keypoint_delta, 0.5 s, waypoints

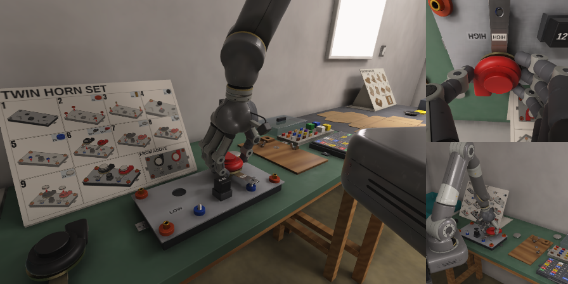R 48 255 531, -6 98 17, -84 4 -54, 73, tips 0 -48 176, 30 35 177, 0 48 178, -30 40 178. Camera 327, 0 36 93, 100 0 0

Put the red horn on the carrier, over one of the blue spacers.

R506504490479497506504496522t500524496i500495499m500480497r500488498
